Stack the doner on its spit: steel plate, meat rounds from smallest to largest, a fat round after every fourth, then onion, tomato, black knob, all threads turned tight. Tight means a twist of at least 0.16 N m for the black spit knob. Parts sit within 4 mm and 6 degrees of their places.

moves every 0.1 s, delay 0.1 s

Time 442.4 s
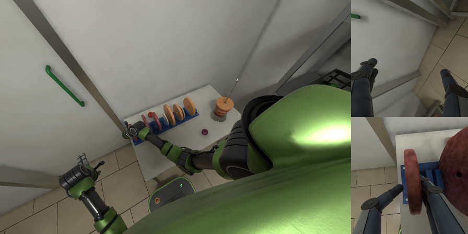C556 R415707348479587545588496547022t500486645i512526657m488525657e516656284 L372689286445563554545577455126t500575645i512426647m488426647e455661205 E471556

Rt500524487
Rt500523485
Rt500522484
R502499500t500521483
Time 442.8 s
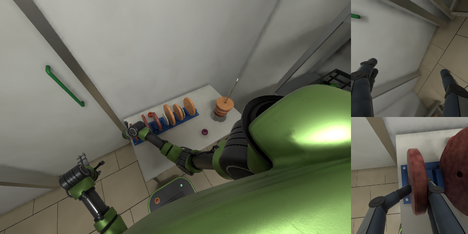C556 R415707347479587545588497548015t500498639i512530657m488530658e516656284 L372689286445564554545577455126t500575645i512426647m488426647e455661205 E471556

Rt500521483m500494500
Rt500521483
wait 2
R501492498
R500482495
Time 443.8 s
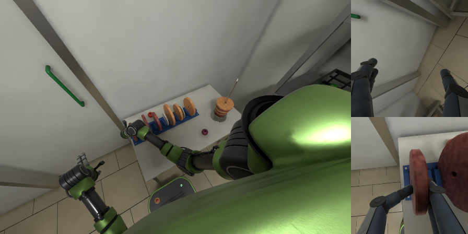C556 R416696345477586545588498548015t500502636i512535657m488534658e518657283 L373689286445564554545577455126t500575645i512426647m488426647e455661205 E471556

R527431500500504515500
R534433505500505520500
R541437509500506522500
R546442513500507524500
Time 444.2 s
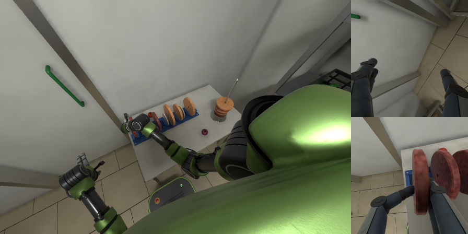C556 R424675346465582546589514544016t500503635i512536657m488536658e527660279 L372689286445563554545577455126t500575645i512426647m488426647e455661205 E471556

R550447515500508523500
R553451517500508522500
R556454518500509521500
R558457518501509520500
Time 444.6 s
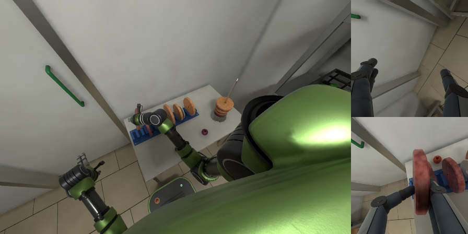C556 R439657351449571548586537536016t500504635i512537657m488536658e538661273 L372689286445563554545577455126t500575645i512426647m488426647e455661205 E471556

R560461519501510519500
R561463518501510518500
R563466518501511516500
R564468518501511516500
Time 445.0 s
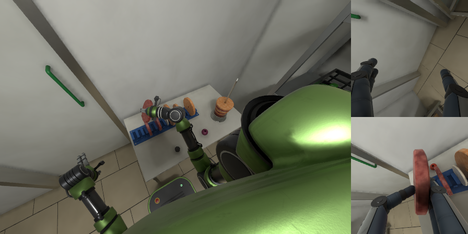C556 R461643359439557555578557526016t500504635i512538657m488537658e543662265 L372689286445563554545577455126t500575645i512426647m488426647e454661205 E471556

R565471518502511515500
R566473518502511514500
R567476518502511513500
R567478518503511513500
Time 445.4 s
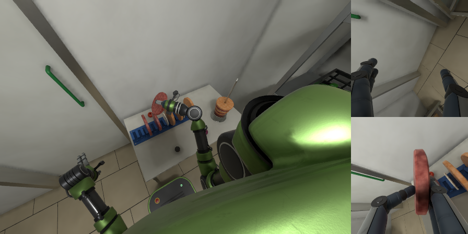C556 R480634364438548562571568519016t500504635i512538657m488537658e544661259 L372689286445563554545577455126t500575645i512426647m488426647e454661205 E471556

R568480517503511513500
R568481517504511512500
R569483517505510512500
R569485518505510512500
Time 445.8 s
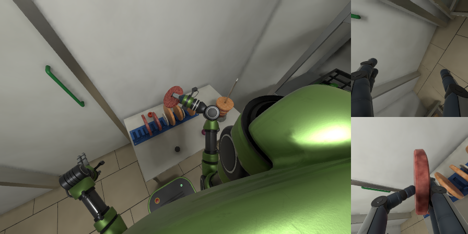C556 R502628371440537571562577513016t500505635i512538657m488537658e541661258 L372689286445563554545577455126t500575645i512426647m488426647e454661205 E471556

R569486519506511512500
R569486519506511512500
R569487519506512512500
R569486519506512512500
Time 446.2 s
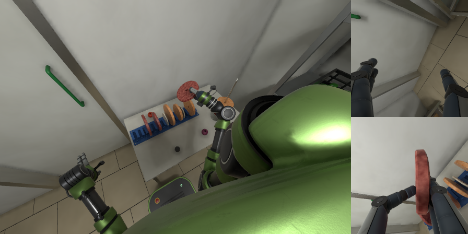C556 R524623377444524579552585511017t500507633i512541657m488540657e540662262 L372689286445563554545577455126t500575645i512426647m488426647e454661205 E471556

R569487519506513513500
R569487520507513514500
R569489520506514515500
R569489520506514515500
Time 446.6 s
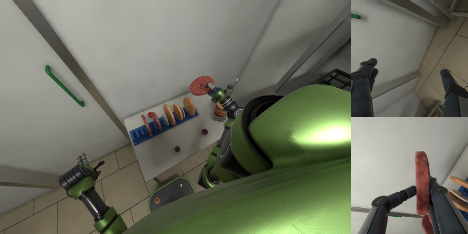C556 R547618384453511588540591510017t500507632i512541657m488540657e543662269 L372689286445563554545577455126t500575645i512426647m488426647e454661205 E471556

R569491520505515516500
R569492521504515516500
R568495521503516517500
R568497520503516518500
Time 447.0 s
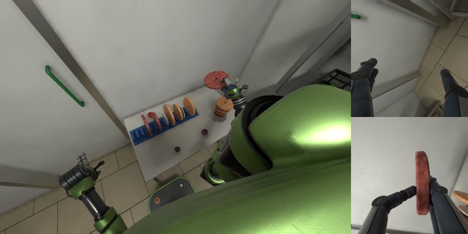C556 R570615391467500594525596509017t500507632i512541657m488540657e547661275 L372689286445563554545577455126t500575645i512426647m488426647e454661205 E471556

R567500519502516518500
R564502517501515518500
R554504514500513515500
R541504511500510512500
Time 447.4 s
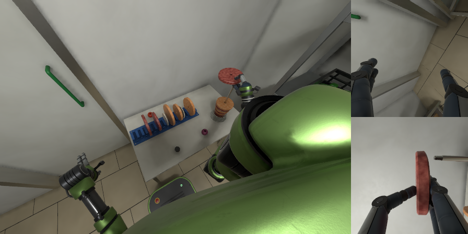C556 R592615398484493598507599508017t500507632i512541657m488541657e552660280 L372689286445563554545577455126t500575645i512426647m488426647e454661205 E471556

R524503506
R511501503500503504500
hold
hold
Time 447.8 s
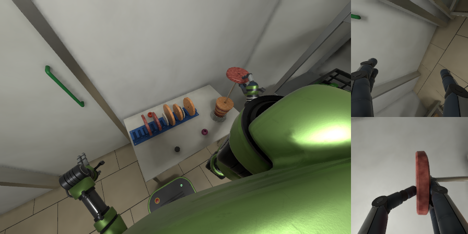C556 R601616401491493599499600507017t500507632i512541657m488541657e553660281 L372689286445563554545577455126t500575645i512426647m488426647e454661205 E471556

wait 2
R499498498
R500499496501500498500
R502501493502500496500
R503506492502500495500
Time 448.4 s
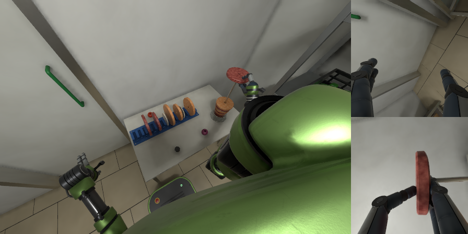C556 R601617400492493599500600507017t500507632i512541657m488541657e553660281 L372689286445563554545577455126t500575645i512426647m488426647e454661205 E471556

R502512493502500497500
R501518496
R500523498
R500531499
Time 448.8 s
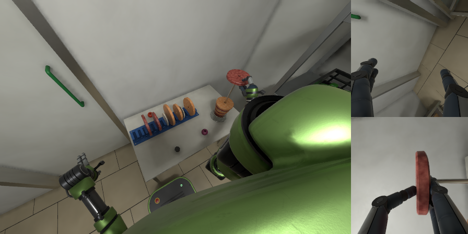C556 R602621399491492599504600509017t500507632i512541657m488541657e552660280 L372689286445563554545577455126t500575645i512426647m488426647e454661205 E471556

R499541498
R499552498
R500560498
R500564498
